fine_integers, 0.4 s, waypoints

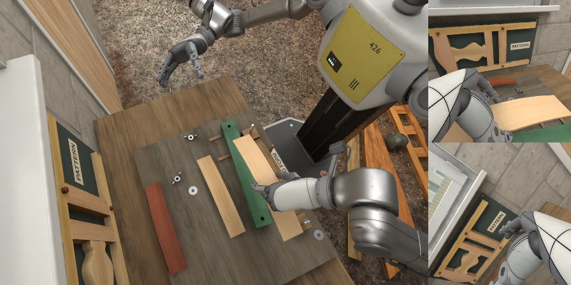R 637 -137 334, 43 90 -10, 85 -44 -28, 104, tips 9 -10 133, 25 112 135, 7 113 135, -11 113 131. L 534 221 263, 0 -54 -84, -100 0 0, 34, tips 13 -14 134, 16 -81 135, 7 -49 68, -12 -46 60. Base. Camera 719 318 835, -16 -40 -90, -92 39 -1
63730,-13697,33383,-16868,-7459,-12747,10370,876,-998,13307,2490,11223,13492,653,11267,13535,-1139,11306,13135,53442,22105,26346,19052,-18965,5522,3443,1260,-1411,13395,1617,-8086,13527,689,-4863,6761,-1158,-4635,5997,0,0,0

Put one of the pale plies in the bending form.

63723,-13702,33384,-16882,-7460,-12750,10370,877,-993,13308,2491,11221,13493,655,11266,13535,-1140,11305,13136,45237,18799,22731,19147,-18785,5470,1929,1353,-2977,13215,1761,-6656,13261,691,-4781,6824,-1161,-4638,5991,3,7,2
